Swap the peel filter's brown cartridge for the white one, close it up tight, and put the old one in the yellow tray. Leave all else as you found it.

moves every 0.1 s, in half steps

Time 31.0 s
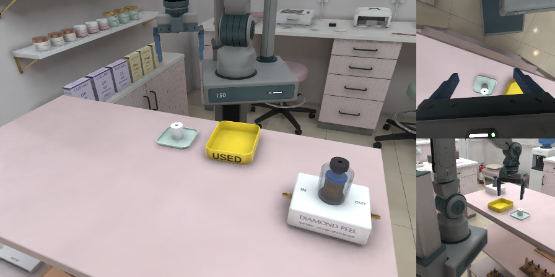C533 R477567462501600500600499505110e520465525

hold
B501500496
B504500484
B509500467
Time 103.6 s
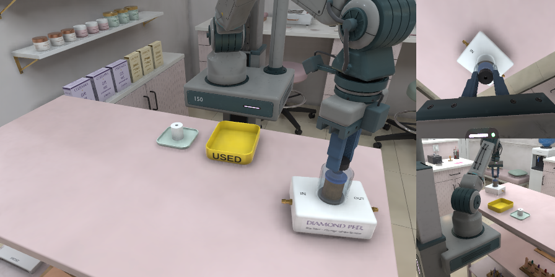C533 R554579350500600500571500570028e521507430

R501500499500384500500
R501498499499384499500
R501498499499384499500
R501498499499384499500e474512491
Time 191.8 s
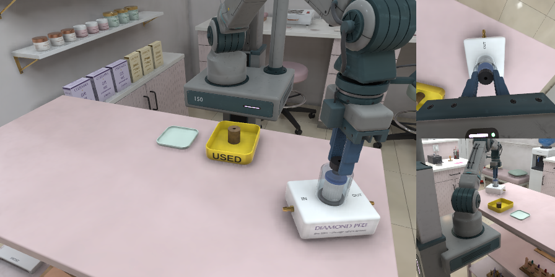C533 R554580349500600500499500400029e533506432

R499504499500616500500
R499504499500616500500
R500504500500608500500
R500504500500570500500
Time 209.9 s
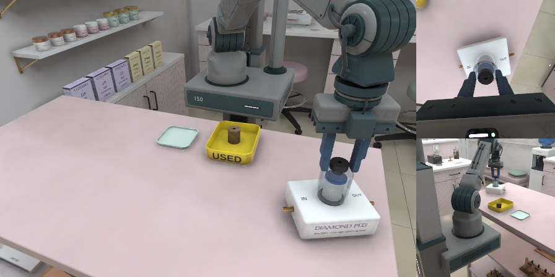C533 R554581349500600500600500502039e525507430

R500498500500384500500
R500498500500384500500
R500500500500384500500
R500500500500384500500
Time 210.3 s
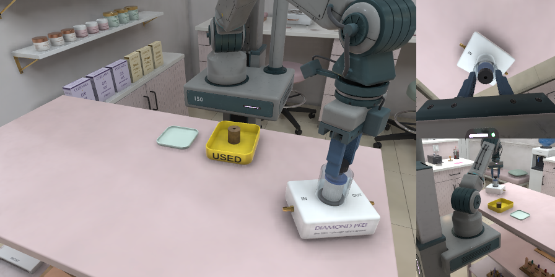C533 R554581349500600500566500575039e521508429

R499500501500384500500
R500500500500384500500
R500500500500384500500
R500500500500384500500e475514490
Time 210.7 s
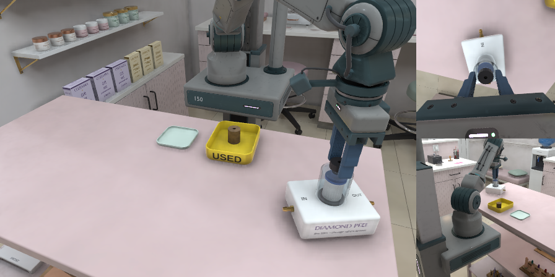C533 R554581349499600500490500600039e517510427

R500500500500384500500
R500500500499384499500
R500498500499384499500
R499500501500384500500
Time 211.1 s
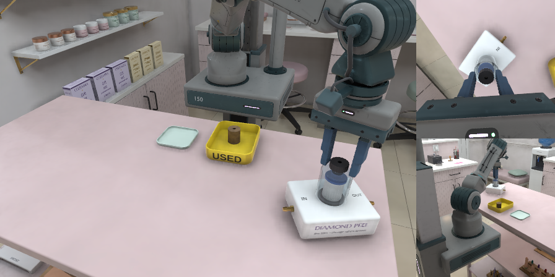C533 R554581349500600500420500560039e512512426

R499500501500384500500
R500500500500388500500
R500498500500422500500
R500500500500464500500
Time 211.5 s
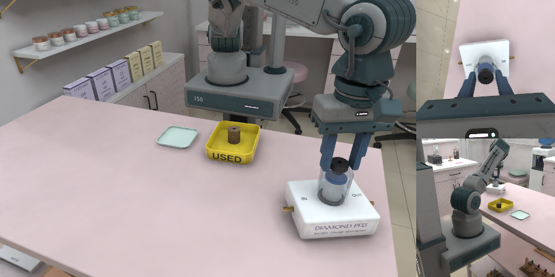C533 R554581349500600500400500491039e510515424

hold
hold
R500500500500502500461
R500500500500510500500
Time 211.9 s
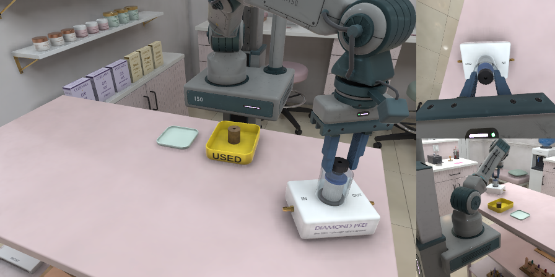C533 R554581349500600500401500488029e510515424

R500500500500546500500
R500500500500588500500
R500500500500612500500
R500500500500616500500
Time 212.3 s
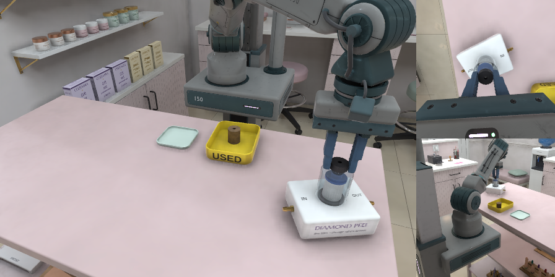C533 R554581349500600500408500538029e512513425

R500500500500616500500
R500500500500616500500e512492505
R500500500500616500500
R500500500501616499500
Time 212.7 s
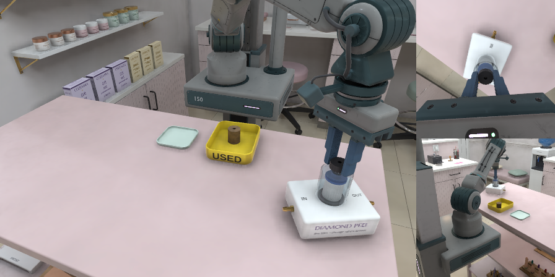C533 R554581349500600500465500594029e515510427

R500500500501616499500
R500500500500616500500
R500502500501616501500
R500502500501616501500
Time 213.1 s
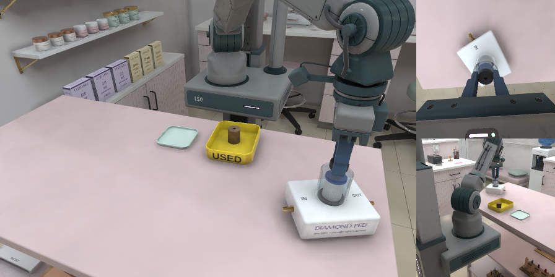C533 R554581349500600500545500589029e519508429

R500502500501616501500
R500502500501616499500
R500502500501616499500
R500502500500616500500
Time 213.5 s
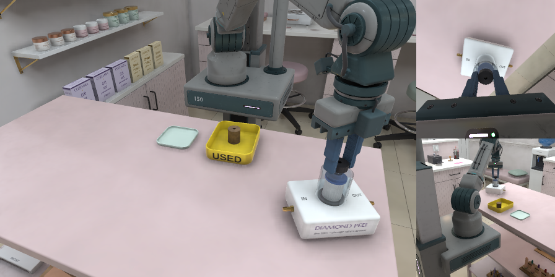C533 R554581349500600500596500527029e523507430

R500502500500616500500
R500502500500616500500
R500502500500616500500
R500502500500616500500
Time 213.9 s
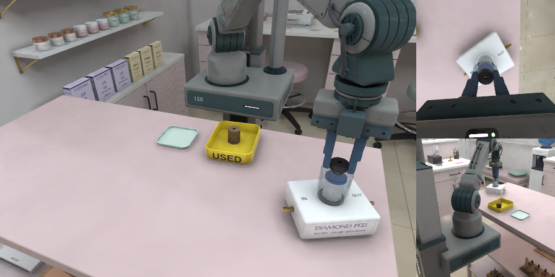C533 R554581349500600500585500448029e528506431

R500502500500616500500
R500502500500616500500
R500502500500616500500
R500502500500616500500
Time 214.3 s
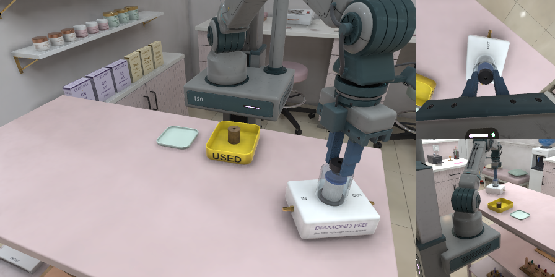C533 R554581349500600500520500402029e533506432

R500502500500618500500
R500504500500618500500
R500504500500616500500
R500504500500608500500
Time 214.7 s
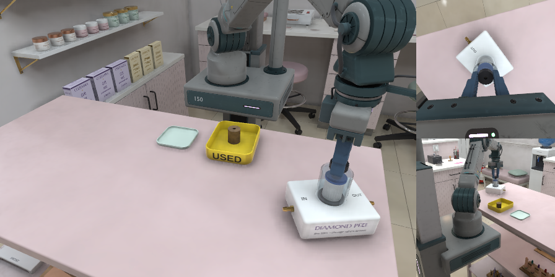C533 R554581349500600500441500420029e537507433

R500504500500570500500
R500504500501528501500
hold
hold
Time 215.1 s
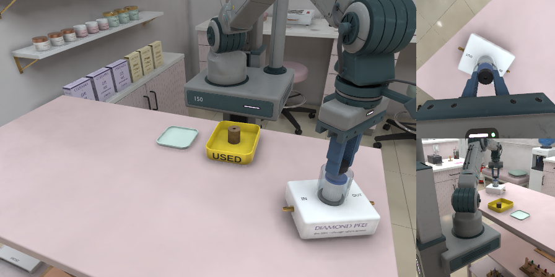C533 R554581349500600500419500442029e539507434

R500500500500500500500
hold
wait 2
R500500500500498500514
R500500500500500500511
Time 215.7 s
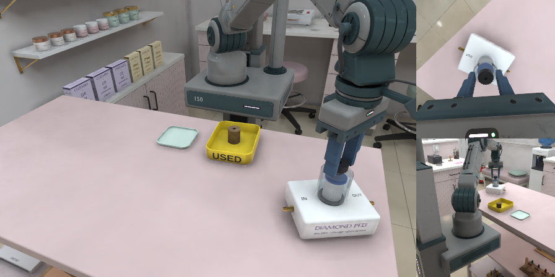C533 R554581349500600500419500442041e539507434

R500500500500500500500
hold
R500500500500496500500
R500500500500462500500
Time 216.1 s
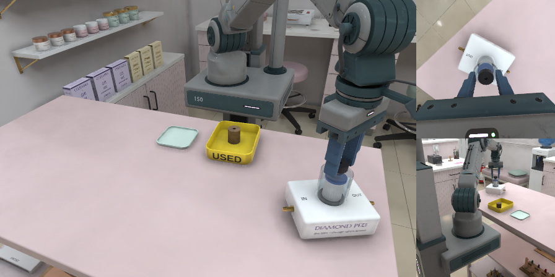C533 R554581349500600500420500440040e539507434

R499502501500418500500
R499500501500392500500
R499500501500384500500
R500500500500384500500
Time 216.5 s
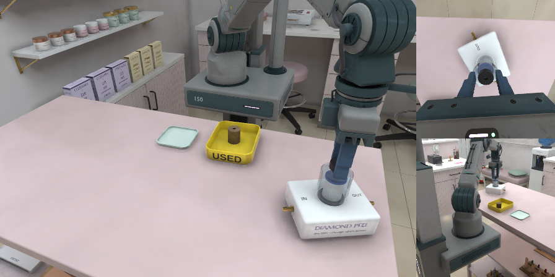C533 R554581349500600500484500401040e536507433

R500500500501384499500
R500500500501384499500
R499500499500384500500
R500500500500384500500
